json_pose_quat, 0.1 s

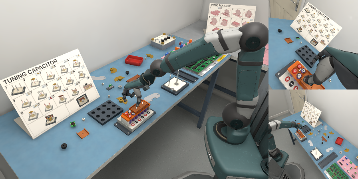R 515 -107 124, 3 14 -99, 89 -46 -4, 35, tips 15 12 124, 15 81 126, 6 43 74. Base. Camera 454 678 797, 5 -80 -60, -100 -8 3
{"arm": {"position": [0.515, -0.107, 0.124], "rotation": [0.053, -0.852, -0.519, -0.050], "gripper": 0.035, "thumb": [0.015, 0.012, 0.124], "index": [0.015, 0.081, 0.126], "middle": [0.006, 0.043, 0.074]}, "base": [0.000, 0.000, 0.000]}

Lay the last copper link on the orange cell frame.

{"arm": {"position": [0.535, -0.095, 0.124], "rotation": [0.037, -0.815, -0.577, -0.019], "index": [0.016, 0.081, 0.126]}, "base": [0.000, 0.000, -0.001]}
